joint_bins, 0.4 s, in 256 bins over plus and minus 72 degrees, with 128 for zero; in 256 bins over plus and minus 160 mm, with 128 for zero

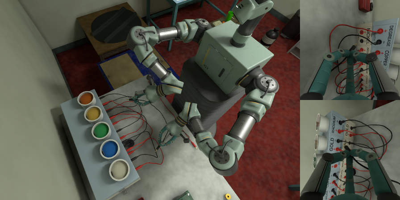R joints 102 10 -116 124 110 -140 21, 505 -113 991, 69 -43 -58, -48 33 -81, 3, tips 0 -9 145, 9 3 145, -9 4 146. L joints 84 28 -116 133 69 -129 8, 495 150 900, 76 18 -62, 51 42 75, 1, tips 0 8 146, 9 -4 145, -8 -4 145. Torso joints 366. Base. Camera 678 296 1788, -26 -40 -88, -86 51 2

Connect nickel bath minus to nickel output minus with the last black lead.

112 137 144 129 93 136 83 0 128 128 128 128 128 128 128 128 128 132 140 117 120 80 181 91 0 128 128 128 128 128 128 128 128 128 128 128 128 128
